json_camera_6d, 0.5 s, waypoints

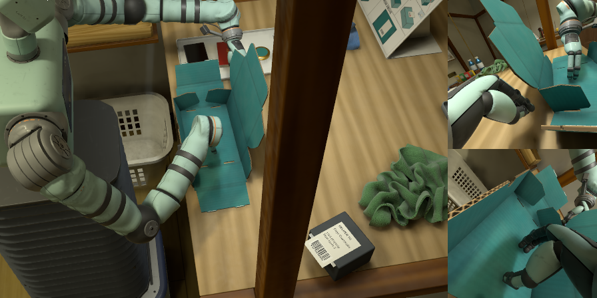R -28 -20 1615, 19 58 79, -5 -80 60, 47, tips 13 9 104, 18 69 105, 3 70 105. L 31 -214 1703, -18 90 39, -67 -40 63, 0, tips 11 -42 101, 20 -38 104, 2 -43 105. Base. Camera 2082, -1 -61 -79
{"right": {"position": [-0.028, -0.020, 1.615], "rotation": [-0.980, 0.153, 0.126, -0.049, -0.802, 0.595], "gripper": 0.047, "thumb": [0.013, 0.009, 0.104], "index": [0.018, 0.069, 0.105], "middle": [0.003, 0.070, 0.105]}, "left": {"position": [0.031, -0.214, 1.703], "rotation": [-0.721, 0.150, -0.676, -0.670, -0.398, 0.626], "gripper": 0.000, "thumb": [0.011, -0.042, 0.101], "index": [0.020, -0.038, 0.104], "middle": [0.002, -0.043, 0.105]}, "base": [0.000, 0.000, 0.000]}

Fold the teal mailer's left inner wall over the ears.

{"right": {"position": [-0.028, -0.015, 1.621], "rotation": [-0.981, 0.149, 0.127, -0.046, -0.805, 0.592], "gripper": 0.045, "thumb": [0.017, 0.012, 0.105], "index": [0.018, 0.071, 0.106], "middle": [0.003, 0.070, 0.105]}, "left": {"position": [-0.017, -0.282, 1.731], "rotation": [-0.878, 0.223, -0.424, -0.479, -0.409, 0.777], "gripper": 0.000, "thumb": [0.010, -0.039, 0.101], "index": [0.020, -0.041, 0.105], "middle": [0.002, -0.043, 0.106]}, "base": [0.000, 0.000, 0.000]}
